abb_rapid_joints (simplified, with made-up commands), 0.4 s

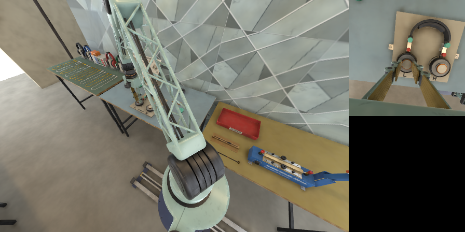R joints 29 50 97 0 34 61, 746 -402 70, 0 0 -100, -100 0 0, 39. Torso joints 205. Base. Camera 20 143 792, 34 -56 -75, -86 -52 0
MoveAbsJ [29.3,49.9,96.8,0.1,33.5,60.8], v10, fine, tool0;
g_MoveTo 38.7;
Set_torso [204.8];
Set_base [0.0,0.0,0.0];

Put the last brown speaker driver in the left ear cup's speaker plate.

MoveAbsJ [29.3,50.2,96.9,0.1,33.0,60.8], v20, fine, tool0;
g_MoveTo 35.1;
Set_base [-0.1,0.0,0.0];
